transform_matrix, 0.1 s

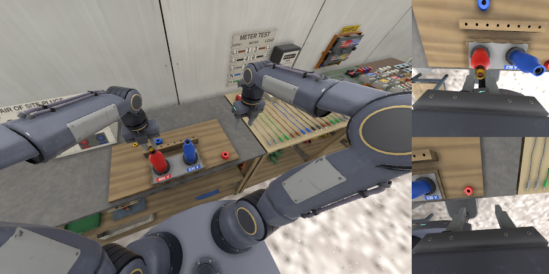R 370 -312 249, 0 0 -100, 0 -100 0, 63. L 409 77 224, 0 0 -100, -5 -100 0, 21. Base. Camera 43 -26 677, 58 -21 -78, -34 -94 0
right matrix: 1.000 0.004 -0.002 0.370 0.004 -1.000 -0.001 -0.312 -0.002 0.001 -1.000 0.249; gripper: 0.063
left matrix: 0.999 -0.050 -0.001 0.409 -0.050 -0.999 0.001 0.077 -0.001 -0.001 -1.000 0.224; gripper: 0.021
base: 0.000 0.000 0.000

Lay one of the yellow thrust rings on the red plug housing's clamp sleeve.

right matrix: 1.000 0.004 -0.001 0.370 0.004 -1.000 -0.001 -0.312 -0.001 0.001 -1.000 0.249
left matrix: 0.999 -0.050 0.000 0.410 -0.050 -0.999 0.000 0.078 0.000 0.000 -1.000 0.219; gripper: 0.000
